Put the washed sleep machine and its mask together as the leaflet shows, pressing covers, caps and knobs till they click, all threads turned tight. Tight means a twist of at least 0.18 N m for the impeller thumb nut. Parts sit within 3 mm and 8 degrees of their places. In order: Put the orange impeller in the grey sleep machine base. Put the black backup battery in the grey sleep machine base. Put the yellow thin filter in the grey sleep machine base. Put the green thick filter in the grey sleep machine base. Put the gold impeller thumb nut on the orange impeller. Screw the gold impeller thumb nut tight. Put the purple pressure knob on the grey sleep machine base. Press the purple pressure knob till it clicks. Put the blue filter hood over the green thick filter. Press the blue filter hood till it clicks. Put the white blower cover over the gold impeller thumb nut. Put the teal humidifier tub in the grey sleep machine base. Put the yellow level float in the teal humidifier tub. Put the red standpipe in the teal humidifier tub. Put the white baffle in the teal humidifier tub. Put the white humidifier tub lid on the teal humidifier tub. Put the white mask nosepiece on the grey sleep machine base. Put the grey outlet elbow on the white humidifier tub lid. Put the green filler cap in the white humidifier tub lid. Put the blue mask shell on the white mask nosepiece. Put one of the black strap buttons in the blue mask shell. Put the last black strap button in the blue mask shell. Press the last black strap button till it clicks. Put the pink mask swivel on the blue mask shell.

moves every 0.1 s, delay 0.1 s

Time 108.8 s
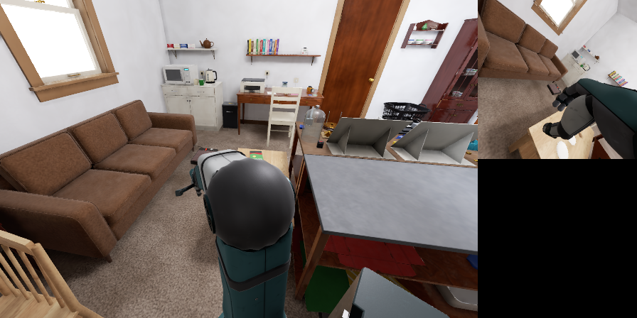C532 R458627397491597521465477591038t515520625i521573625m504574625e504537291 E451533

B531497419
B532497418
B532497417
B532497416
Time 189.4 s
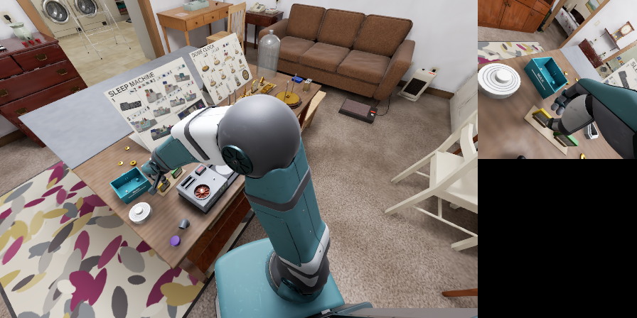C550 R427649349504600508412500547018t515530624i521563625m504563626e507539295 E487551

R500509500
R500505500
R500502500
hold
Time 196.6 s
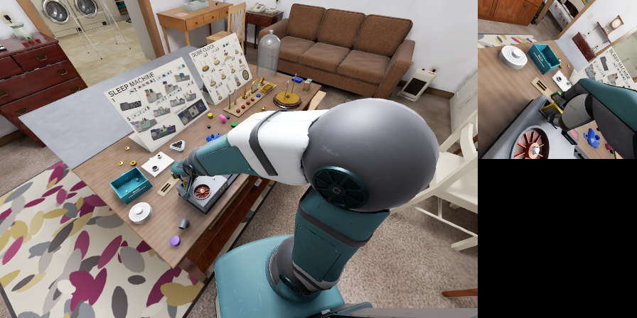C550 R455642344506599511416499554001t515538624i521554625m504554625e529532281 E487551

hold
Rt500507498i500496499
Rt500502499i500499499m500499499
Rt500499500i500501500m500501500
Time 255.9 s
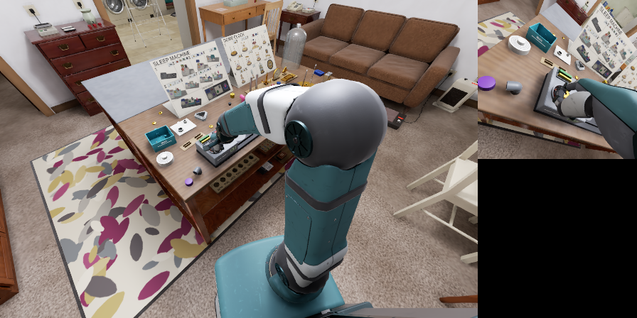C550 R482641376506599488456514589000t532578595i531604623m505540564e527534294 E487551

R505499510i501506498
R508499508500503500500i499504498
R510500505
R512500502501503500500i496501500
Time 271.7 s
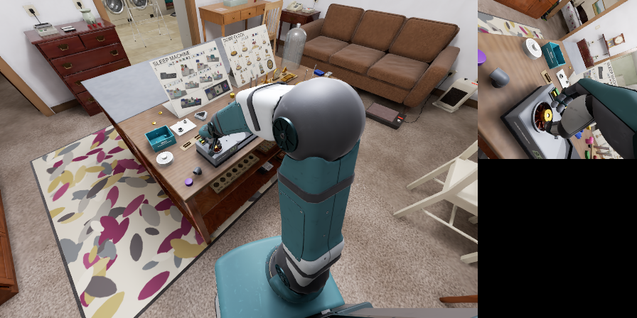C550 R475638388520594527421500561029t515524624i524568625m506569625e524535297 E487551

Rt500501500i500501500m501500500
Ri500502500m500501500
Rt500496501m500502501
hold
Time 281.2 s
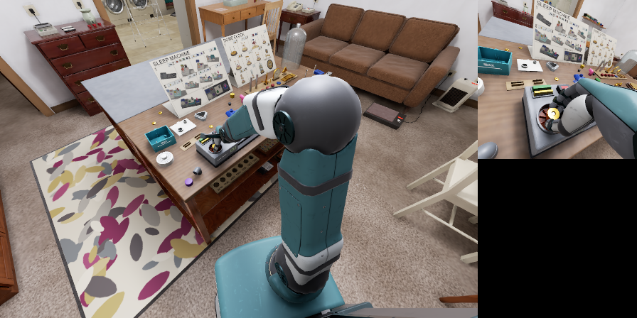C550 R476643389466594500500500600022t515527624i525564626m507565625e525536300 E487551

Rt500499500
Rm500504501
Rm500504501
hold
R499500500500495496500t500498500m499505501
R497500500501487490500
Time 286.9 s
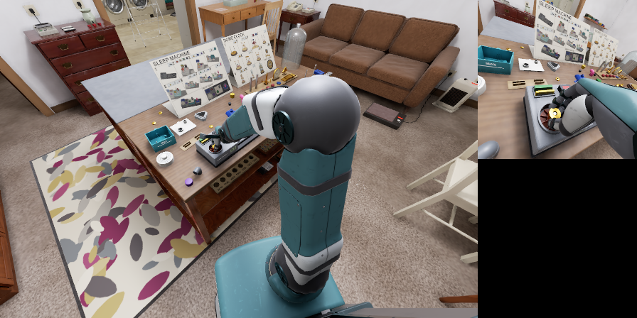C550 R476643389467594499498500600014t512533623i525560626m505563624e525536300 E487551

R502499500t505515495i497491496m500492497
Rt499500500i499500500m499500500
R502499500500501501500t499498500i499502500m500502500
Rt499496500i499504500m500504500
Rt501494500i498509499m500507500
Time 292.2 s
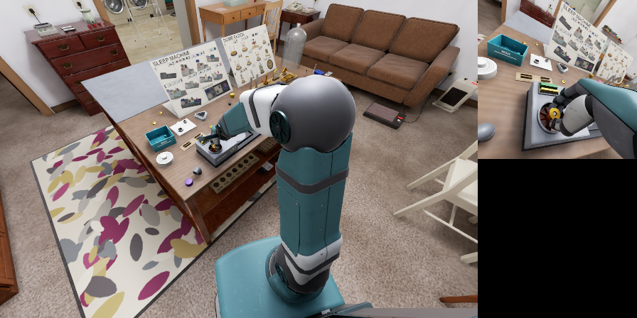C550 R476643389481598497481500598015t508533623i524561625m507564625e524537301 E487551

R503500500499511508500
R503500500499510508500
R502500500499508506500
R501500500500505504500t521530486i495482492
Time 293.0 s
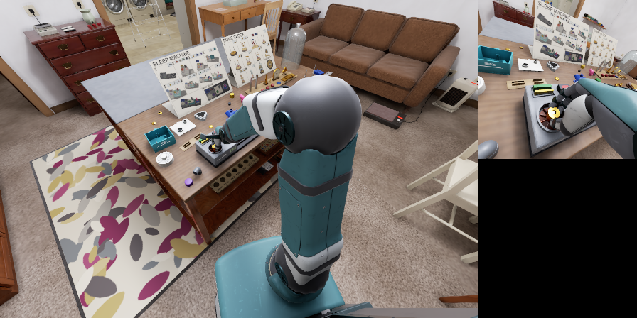C550 R476643389467594500499500600013t508535622i526562626m506563625e525536300 E487551

Rt512515495i497489496m500491497
Rt500501500i501499500m501500500
R500499501t500498500i502501500m500502500
R500498500t501496500i501504500m500504500
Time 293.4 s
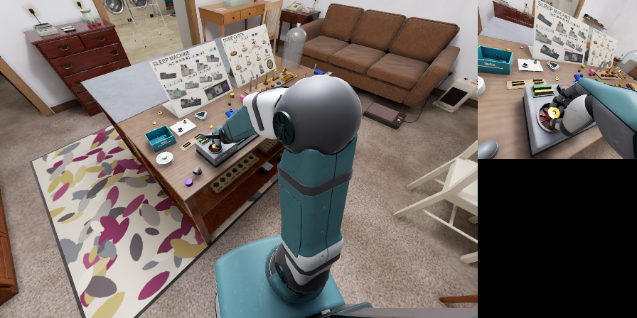C550 R476643389466594500499500600015t508534623i525563626m506564625e525536300 E487551

R500495500t504493500i500506499m500506500
R501490501t507492501i498505499m500507500
R501484501t506495501i498502499m500503500
R501480500t504498501i499500500m500499500
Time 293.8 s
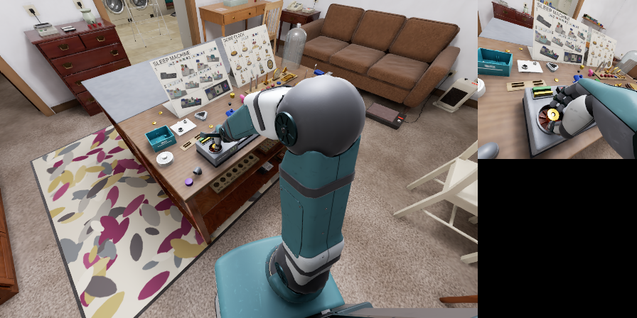C550 R476640389466594500500500600028t511527623i526569625m506570625e526536299 E487551

R500480500t502500501i499499500
R500484500
R500490500
hold
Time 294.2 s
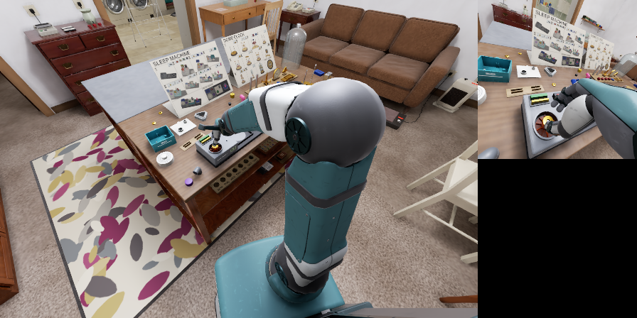C550 R477633389466594500500499600029t515525624i524569625m506569625e527534294 E487551

hold
hold
hold
R494499494500497499500t500493500i500507500m500507500
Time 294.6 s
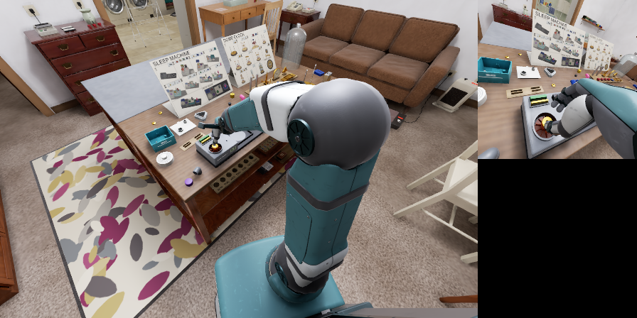C550 R477631389466594500500500600029t515525624i524569625m506569625e528534293 E487551

R487499486500494498500t500492500i500508500
R477499475500490497500m500506500
R470502466500485496500
R467509460501483495500
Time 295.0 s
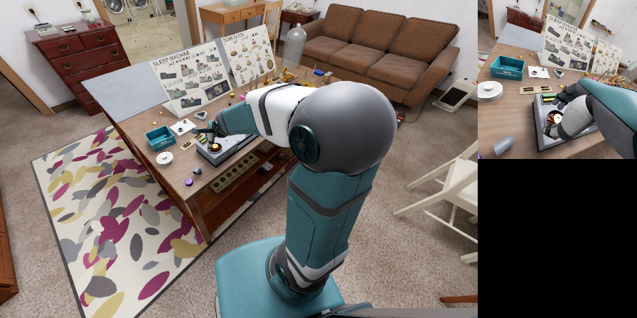C550 R470631381470595497488500599043t515518624i524576625m506576625e528533291 E487551

R468517457501482495500
R472525459501483495500
R476528463501485496500
R482524471500489497500
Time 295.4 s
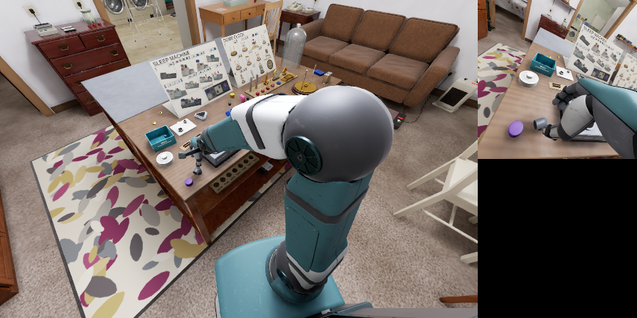C550 R458640365479598492464499593044t515517624i524576625m506576625e525533289 E487551

R488516480500493499500
R494508490500497500500
hold
hold
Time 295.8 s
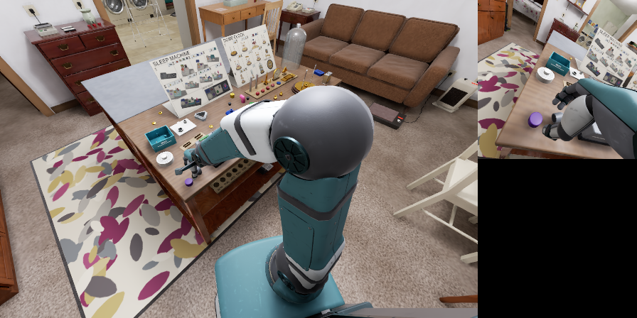C550 R455646358482598491456500590044t515517624i524576625m506576625e522534290 E487551

R499500499
hold
hold
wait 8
R498496499
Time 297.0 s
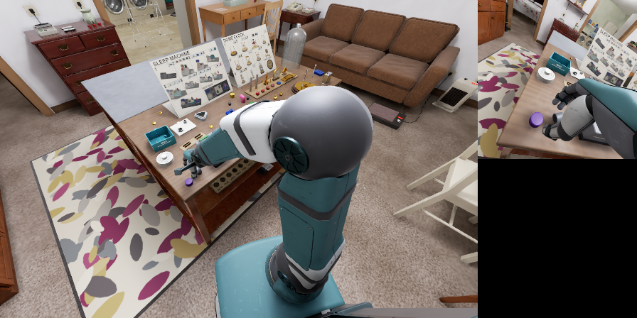C550 R454646358482598491456500590044t515517624i524576625m506576625e522534290 E487551

R496493498500499500500
R494495497500498500500
R493501496500498500500
R493511496500498500500
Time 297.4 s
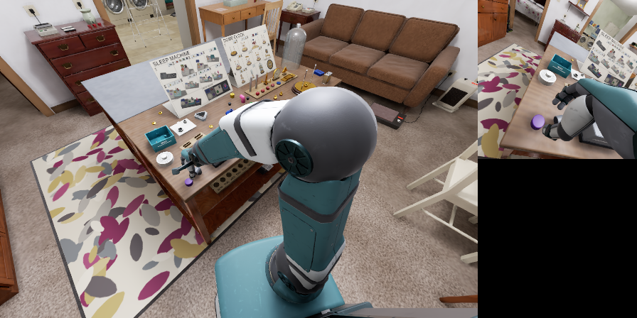C550 R452644357482598491454500589044t515517624i524576625m506576625e523534289 E487551

R493520497
R494525497500499500500
R496524497500499500500
R498520498
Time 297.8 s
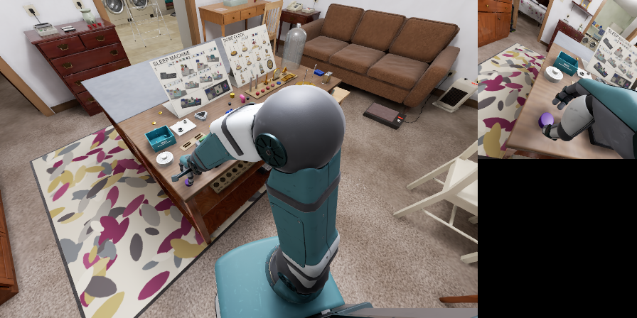C550 R450653355482598490452500588044t515517624i524576625m506576625e518536294 E487551

R500516499
R500510500
R500506500
hold
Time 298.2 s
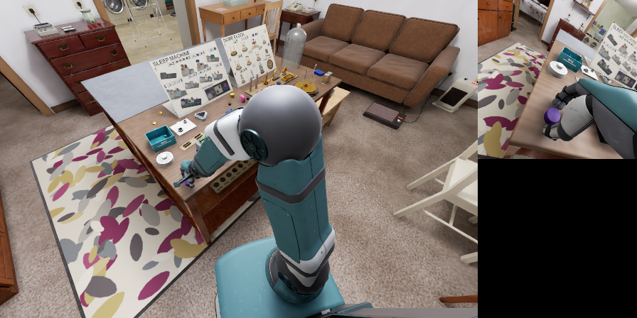C550 R450658355482598490452500588044t515517624i524576625m506576625e514538298 E487551

hold
hold
Rt500506500i500496500m500495500
hold
Ri500496500m500495500
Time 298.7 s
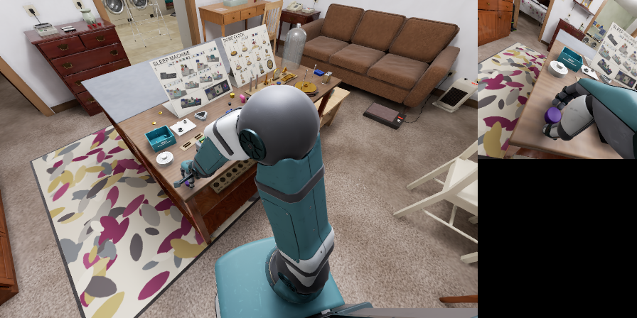C550 R450659355482598490452500588039t515520624i524574625m506574625e513538298 E487551

Rt500504500i500496500m500495500
Rt500504500i500496500m500495500
Ri500496500m500495500
Rt500504500i500496500m500498500
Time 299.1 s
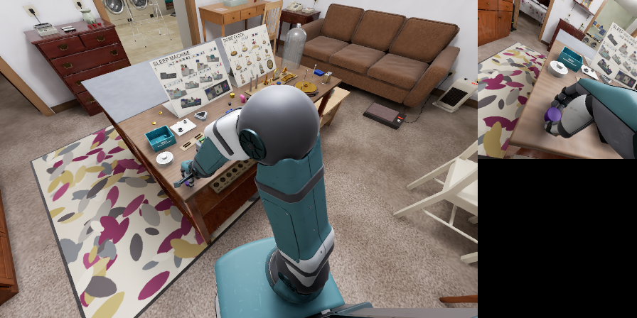C550 R450659355482598490452500588029t515525624i524569625m506568625e513538298 E487551

Rt500499500i500496500m500501500
Ri500496500
Rt500504499i499500500m500497499
Rt501512498i499498500m500495499
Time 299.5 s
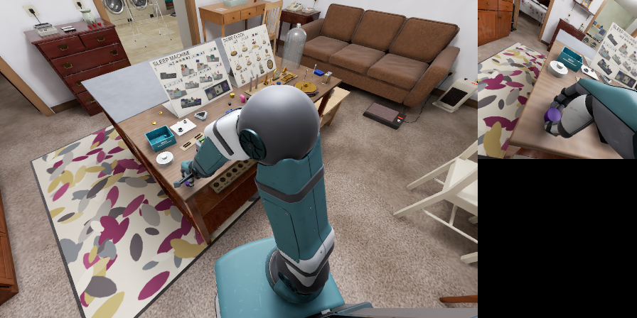C550 R450659355482598490452500588029t515523625i524566625m506568625e513538298 E487551

Rm500495499
Rt501509498i500497499
Rt501509498i500496498m500494498
R500501500t501510497i500495498
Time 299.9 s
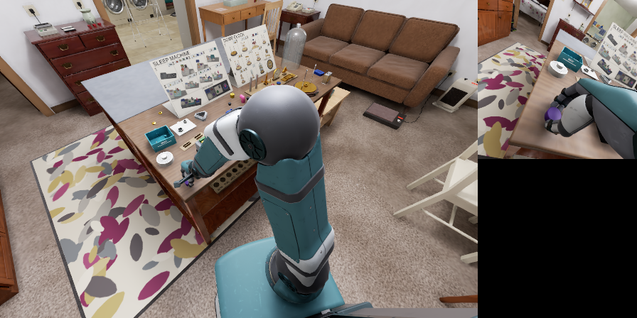C550 R450659355482598490452500588026t515527624i523567625m506568626e513538298 E487551

hold
Rt500511497m500494498
R500499500
R500496500t500512497m500493498
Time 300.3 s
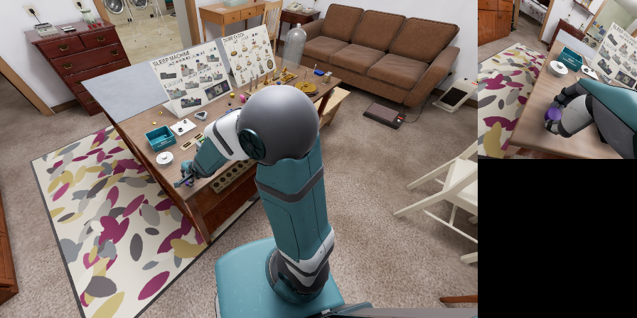C550 R450659355482598490452500588025t515527624i524567625m507567625e513538298 E487551

R500488500i499495499
R500478500
R500467500
R500457500t501513497
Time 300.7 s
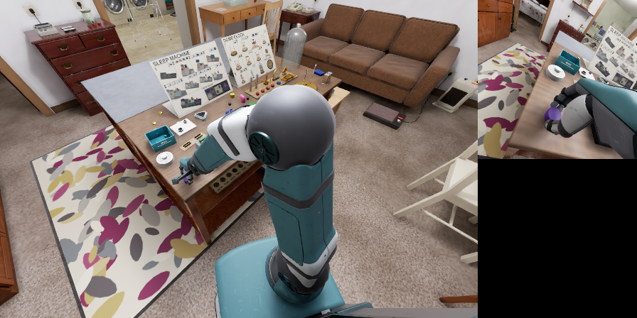C550 R450652355482598490452500588025t515527624i524567625m507567625e516536295 E487551

R502454504500501500500m499492497
R506457511500503500500t501514497i499494499
R511468521500505500500
R518481532500508500500t501515496
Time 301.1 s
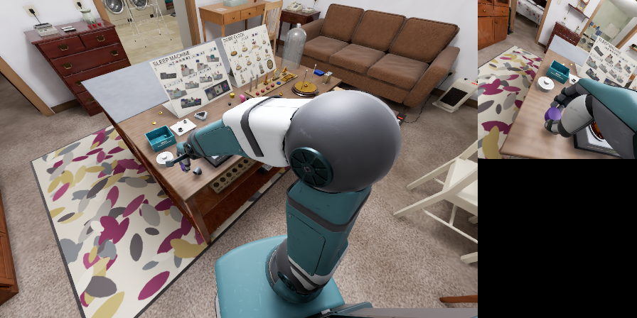C550 R451634358481598491455500589025t515527624i524566625m506567625e525533286 E487551

R524491540500510500500i499494498
R529497544500511500500
R534500545500512500500
R538501545500512500500
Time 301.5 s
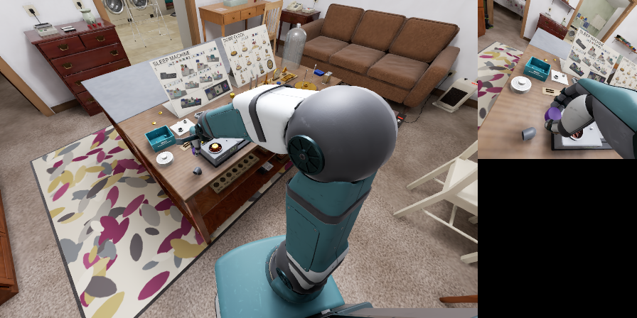C550 R461630375480598493469500595025t515527624i523566625m506567625e526533289 E487551

R541501544500512500500
R543501542500512500500
R541504537501511500500
R536510530501509500500
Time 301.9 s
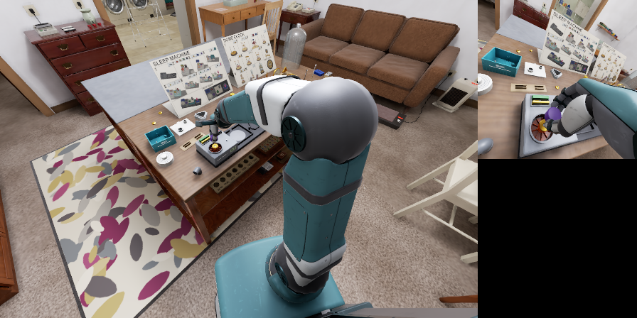C550 R477630393479598496486501599025t515527624i523566625m506567625e526535296 E487551

R527513521501506499500
R517513512500503499500
R509509505
R504504502501501500500
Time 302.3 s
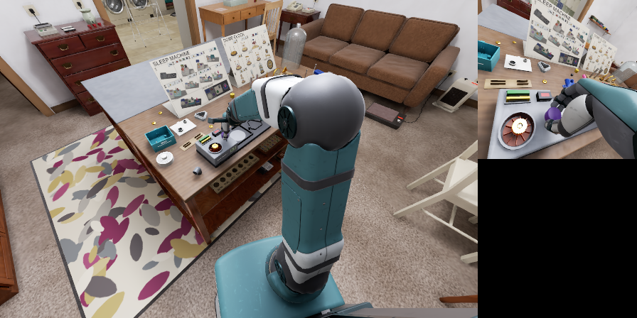C550 R486635400480598498494501600025t515527624i523566625m506567625e527536302 E487551

R502501501
hold
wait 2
Rt500514496m500491497
hold
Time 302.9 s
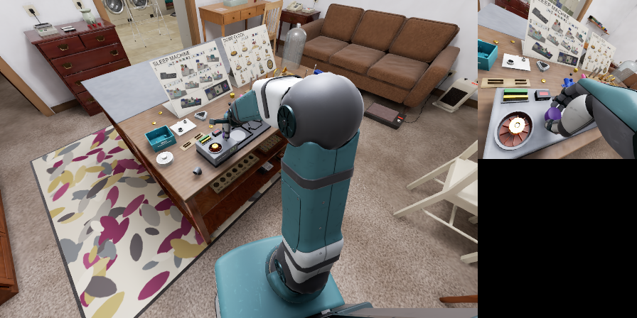C550 R487636401479598499494500600025t515527624i523566625m506567625e527537303 E487551

hold
hold
hold
R500502500501499500500
R500505499501498499500
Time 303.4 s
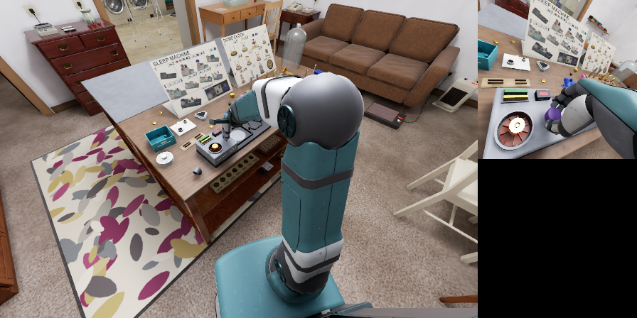C550 R487636401479598499494500600025t515527624i523566625m506567625e527537303 E487551

R500508499501498499500
R500509499502498499500
R500509500
R500508500
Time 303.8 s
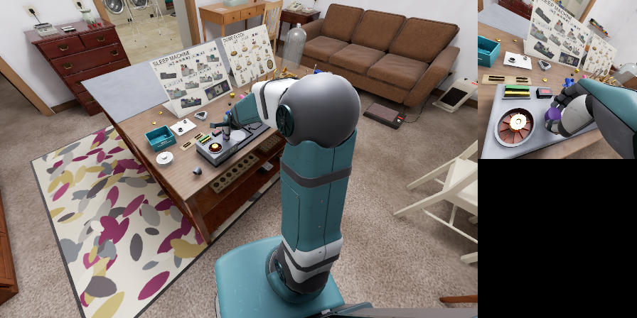C550 R487639400481598501491498600025t515527624i523566625m506567625e526537304 E487551

R500505500
R500503499
hold
hold
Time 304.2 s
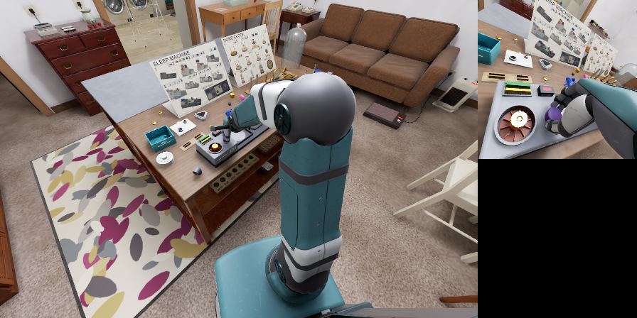C550 R487641400481598501491497600025t515527624i523566625m506567625e526538305 E487551

hold
R500501500
R500502500
R500503499
R500503499
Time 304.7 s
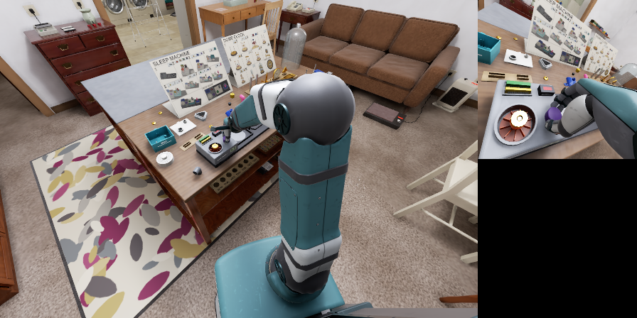C550 R487642400481598501491497600025t515527624i523566625m506567625e526538305 E487551

R500503500
hold
R500502499
hold
R500502500500500500500
hold
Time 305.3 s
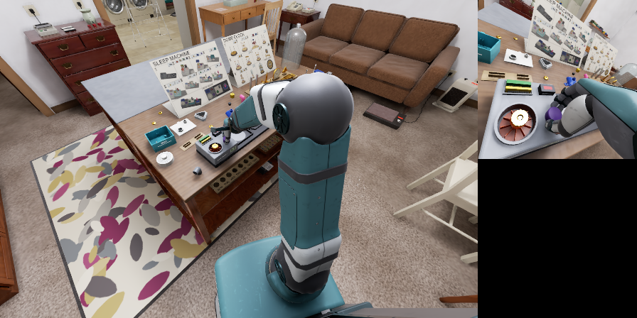C550 R487642400481598501491497600024t515527624i523566625m506567625e526538306 E487551

Rt500510498i500496499m500493498
Rt500504500i500499500m500498500
Rt500499500i500501500m500501500
Rt500497500i500503500m500503500
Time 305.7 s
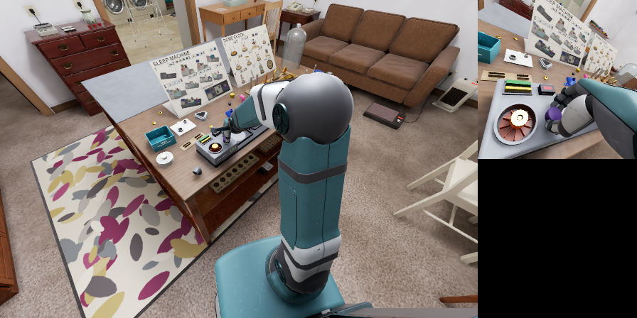C550 R487642401481598502491496600025t515527624i524566625m506567625e526538306 E487551

Rt500495500i500505500m500505500
Rt500493500i500508500m500507500
Ri500505500m500508500
Rt501495500m500506500
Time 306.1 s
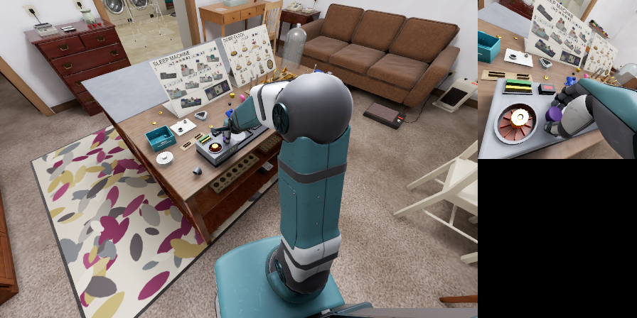C550 R487643400481598501491497600035t515522624i524572625m506572625e526538306 E487551

R500500500m500504500
R500499500m500499500
R500497500
R500492500t500501500m500497500
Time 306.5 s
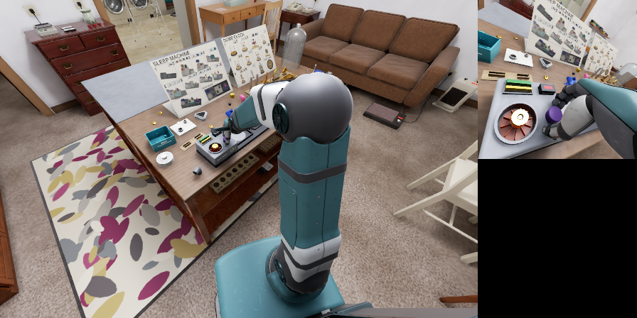C550 R487643400481598501491497600043t515518624i524574625m506578625e526538306 E487551

R500488500
R500488500
R500490500
R500494500
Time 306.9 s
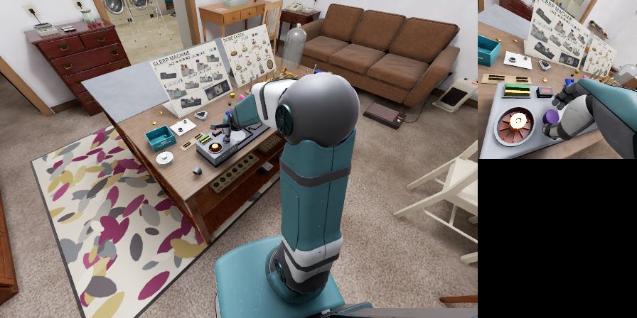C550 R487639400481598501491497600041t515518624i524574625m506575625e526537304 E487551

hold
hold
hold
Rt500505500i500496500m500495500
hold
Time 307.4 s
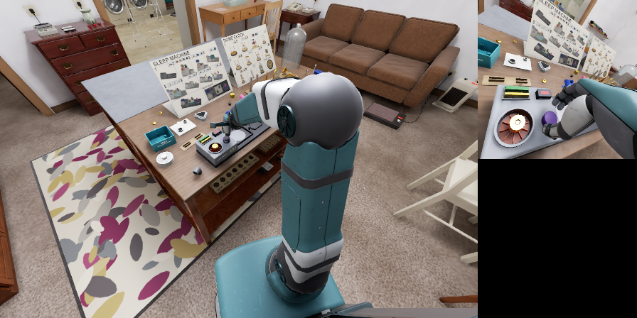C550 R487637400481598501491497600041t515519624i524574625m506575625e527537303 E487551

Rm500495500
Rt500504500i500497500m500495500
Rt499504500i500497500m500495500
Rt499504500i500497500m500495500
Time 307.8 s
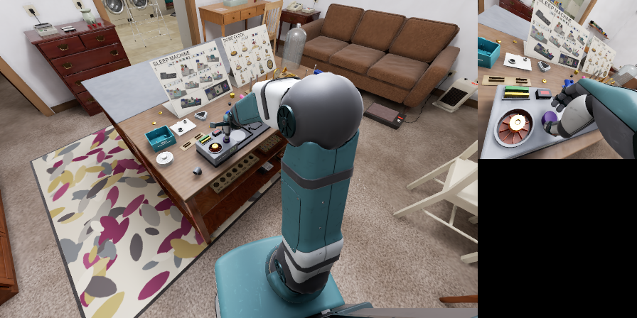C550 R487637400481598501491497600029t516524624i524570625m506568625e527537303 E487551

Rt500504500i500497500m500495500
Rt500504500i500497500m500495500
Rt500505500i500497500m500495500
Rt500504500i500497500m500495500
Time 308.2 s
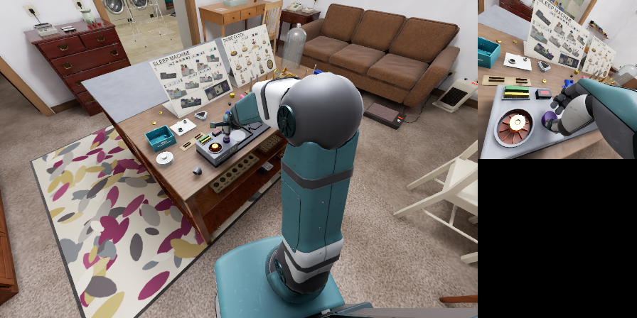C550 R487637400481598501491497600020t515529624i524566625m506561625e527537303 E487551

Rt500504500i500497500m500495500
Rt500505500i500497500m500495500
Ri500502500m500495500
Rt500505500m500495500
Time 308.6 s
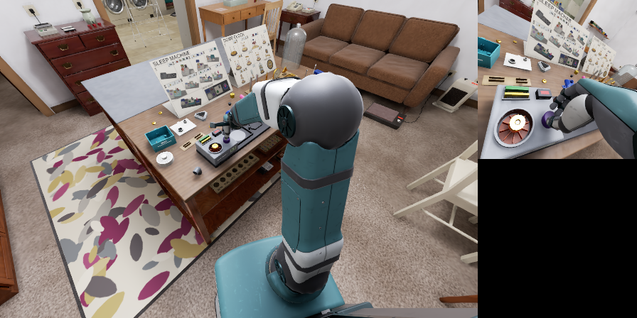C550 R487637400481598501491497600009t515534624i524562625m506555625e527537303 E487551

Rt500505500m500496500
Rt500505500
Rt500505500i500501501
Rt500503499i500499500m500498499
